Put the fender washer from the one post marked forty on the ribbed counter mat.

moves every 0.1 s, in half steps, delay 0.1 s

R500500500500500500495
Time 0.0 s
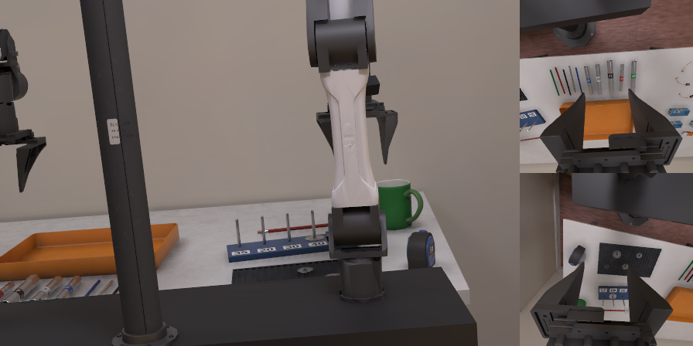C511 R536564579500600501400500503075 L379565598500600501400500505075

R498502512502502500500
R495506533506504499492
R490510560510504497500
R486512587512504496495
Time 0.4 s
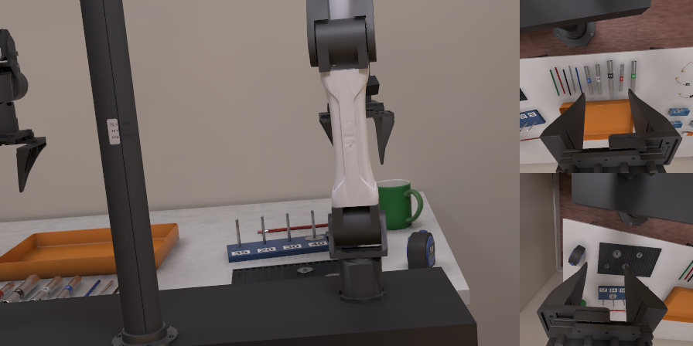C511 R535565580500600501400500503065 L379565598500600501400500505075

R482516610514504496500
R480520628516502496494
R476526639514502496500
R473530645514500496495
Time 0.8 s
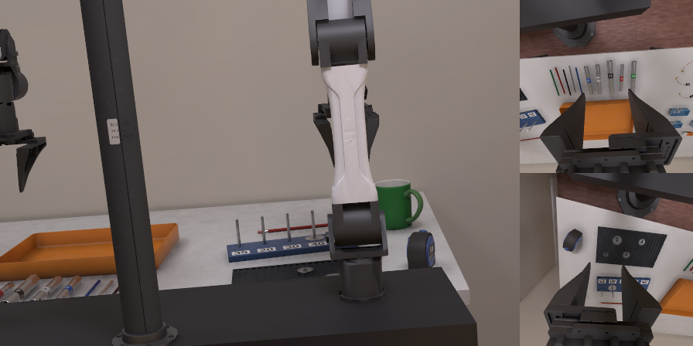C511 R532567595500600505400500502054 L379565598500600501400500505075

R469536646514500496500
R468542642512500496500
R469546636512500496500
R470550630510500497500
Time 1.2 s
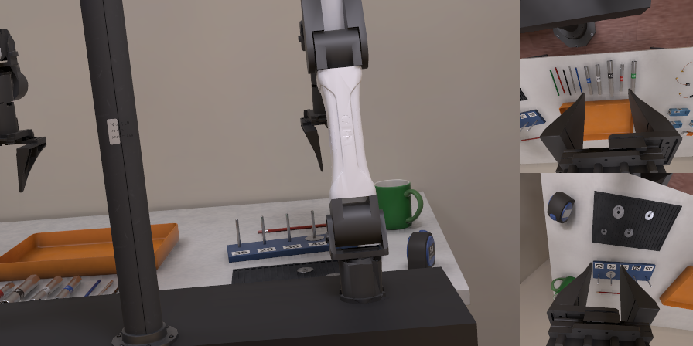C511 R527573616501599510400501500049 L379565598500600501400500505075

R473552619508500497500
R475554605503500495500
R477550590503500495500
R480548574501500496500
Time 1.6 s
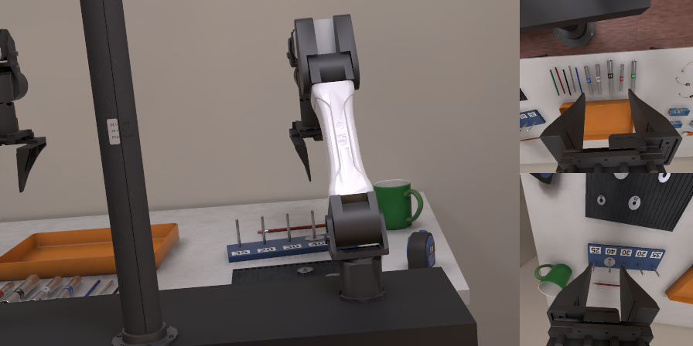C511 R522580635502599515400502499049 L379565598500600501400500505075

R484542559
R487540550500500498500
R490534540
R492530527
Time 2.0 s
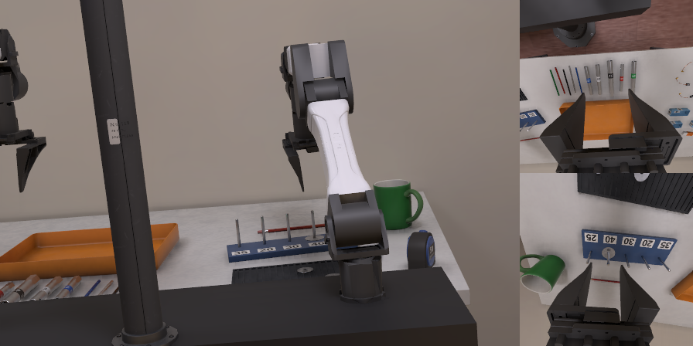C511 R519587646502598517400502498049 L379565598500600501400500505075

R494522517
R497516510497502496500
R499510504
hold
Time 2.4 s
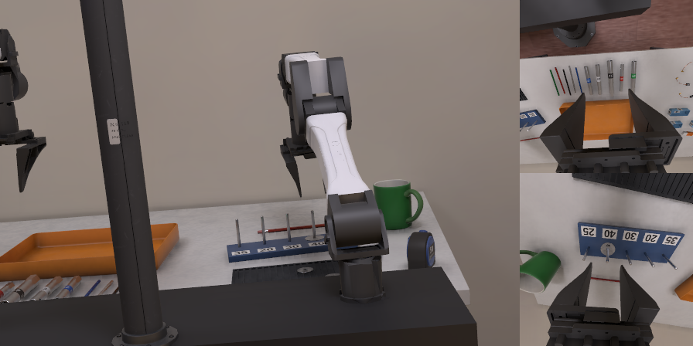C511 R518590650502598518400502498049 L379565598500600501400500505075

R502506498498502498500
hold
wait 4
R497508505500502500500
R494516513502502502500
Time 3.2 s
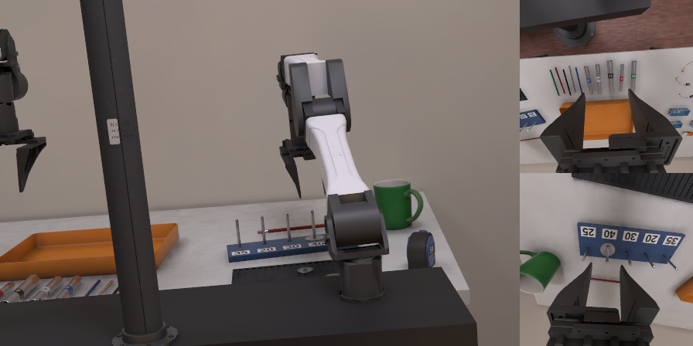C511 R518590650502598518400503498049 L379565598500600501400500505075

R492530517503502504500
R493542521
R496554525501502506500
R496562529
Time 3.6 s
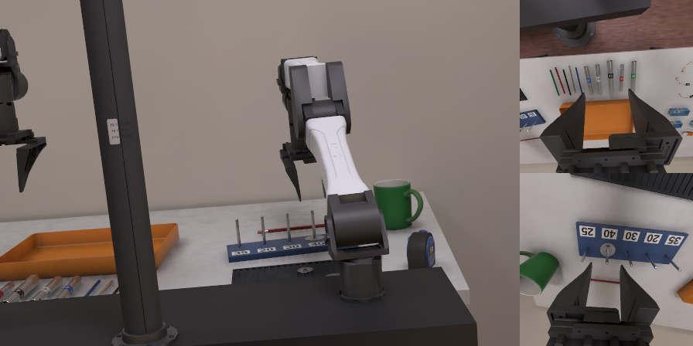C511 R518593651502598517400502498049 L379565598500600501400500505075

R496564531
R496564529501502504500
R496566525
R496564517498502502500
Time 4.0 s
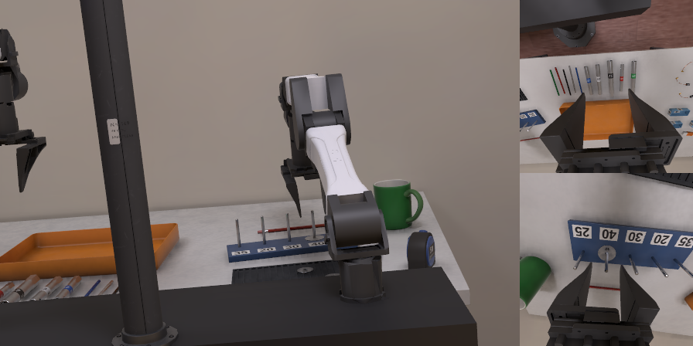C511 R518602655501599517400501499049 L379565598500600501400500505075

R495548507
R496534503498502502500
hold
hold
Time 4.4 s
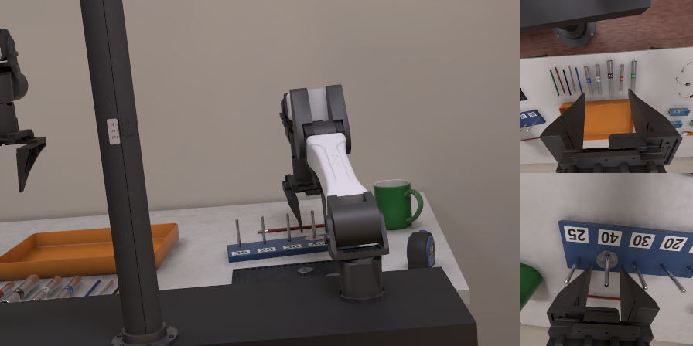C511 R518611655501599514400501499049 L379565598500600501400500505075

hold
hold
R495504507505500503500
R493506509507498503500
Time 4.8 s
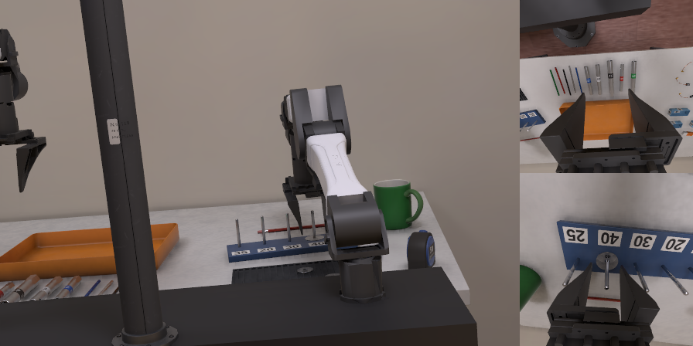C511 R518611656501599515400501499049 L379565598500600501400500505075

R494508511
R494506515
R495512511506498501500
R495514505502498502500
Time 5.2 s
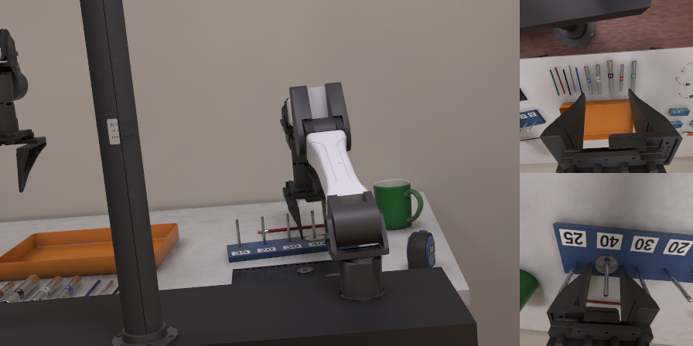C511 R517613655501599515400501498049 L379565598500600501400500505075

R496512503
hold
hold
R499510504502498502481
hold
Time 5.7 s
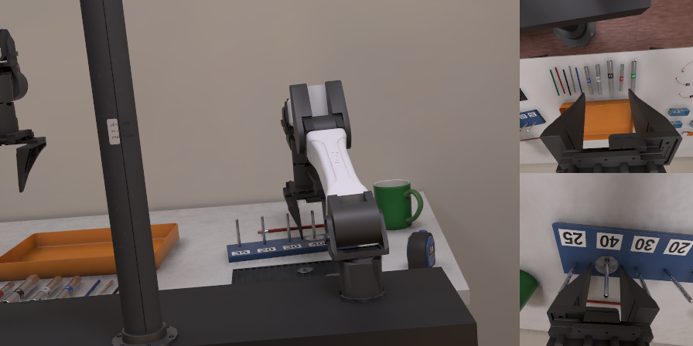C511 R517614655500599515400501498049 L379565598500600501400500505075

hold
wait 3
R500492498500498500500
R503478493
R505464491
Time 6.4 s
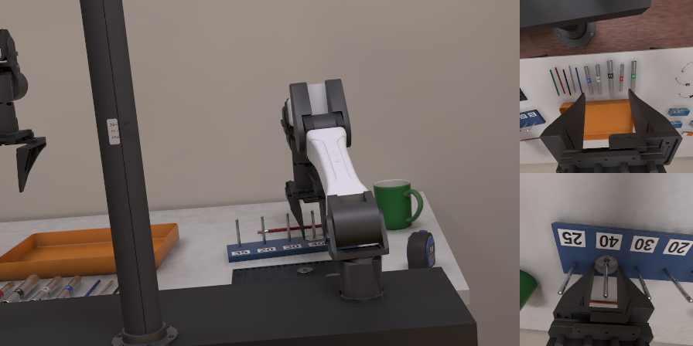C511 R517614655500599516400500498039 L379565598500600501400500505075

R505452491502498498500
R503446493
R501444494504498497500
R503444493
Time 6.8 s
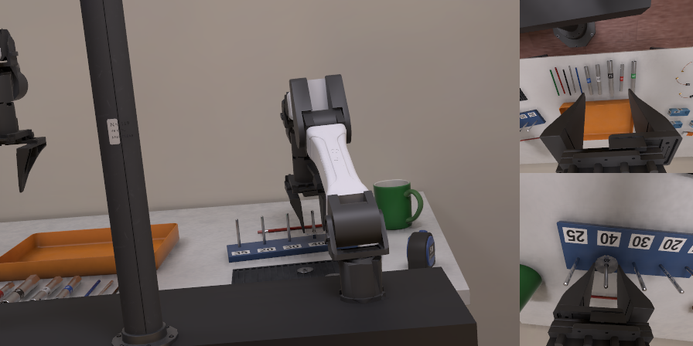C511 R517609655500599517400500498039 L379565598500600501400500505075

R503442492504498497500
R503446493504498497500
R503448495506498497500
R504454497506498497500
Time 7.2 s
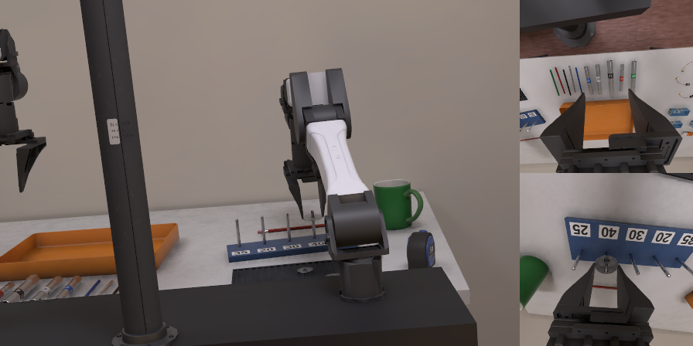C511 R517601655500598520400500498039 L379565598500600501400500505075

R504462499506498499500
R502472500
hold
hold
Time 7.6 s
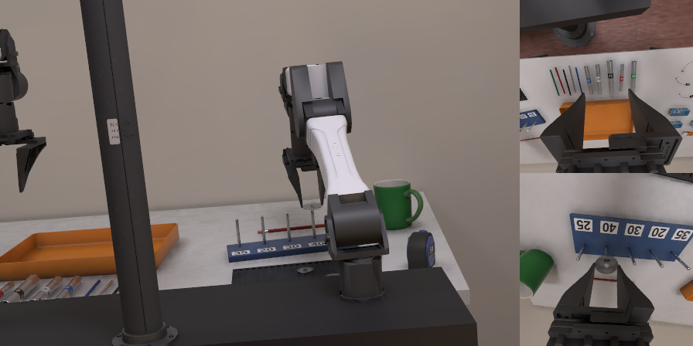C511 R517596655500597523400500498039 L379565598500600501400500505075

hold
R498492500504500499500
R493490497508502499500
R487484480510504499500
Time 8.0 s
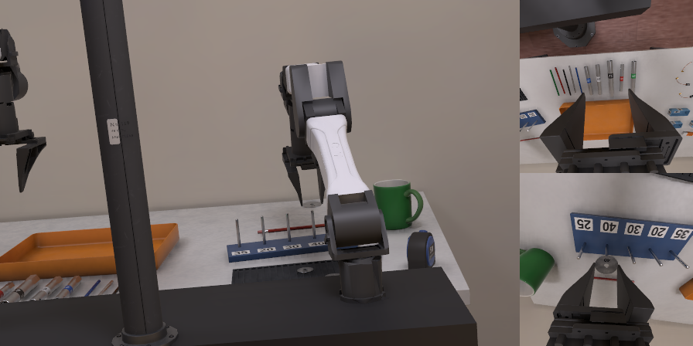C511 R517595655500597523400500498039 L379565598500600501400500505075

R479478465
R470478444510506501500
R461484429508506501500
R456496417506508499500
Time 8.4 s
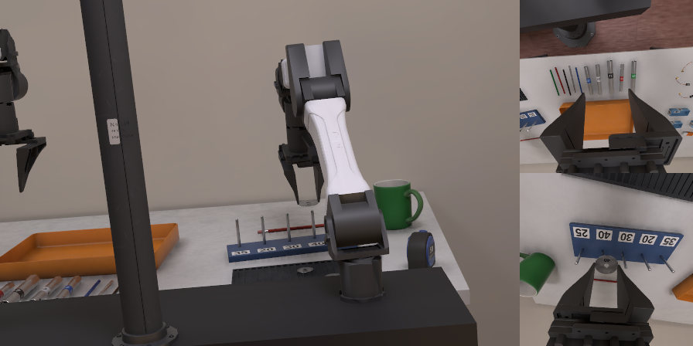C511 R514593647500597522400501498039 L379565598500600501400500505075

R451504414504508499500
R448514417504508499500
R444522423504508501500
R441532428504506501500
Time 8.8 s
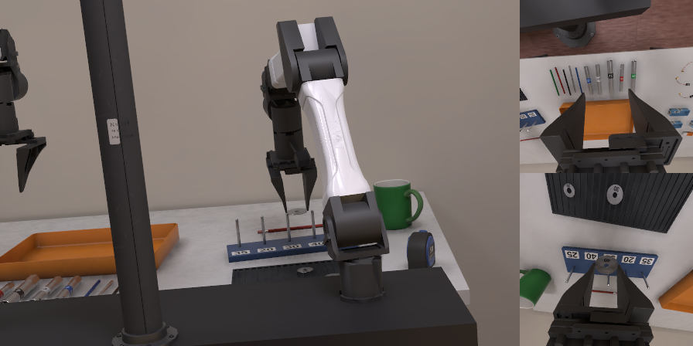C511 R507594631500598520400501498039 L379565598500600501400500505075

R442542434504506501500
R450550445504504501500
R458554458504504499500
R470556472504504499500
